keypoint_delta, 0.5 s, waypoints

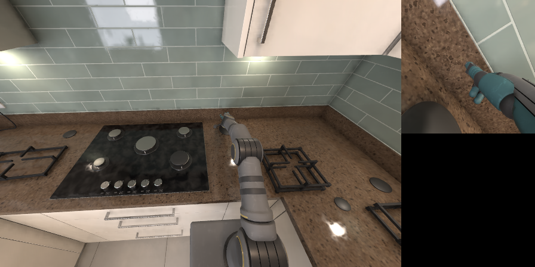R 185 584 744, 22 91 36, 7 -38 92, 0, tips 54 80 67, 19 68 88, 4 71 93. Base. Head -3 43. Camera 620, 0 68 73, 100 0 0

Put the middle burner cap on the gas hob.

R484543519529493493531493493t500500501i500499500m500501501 B500500500
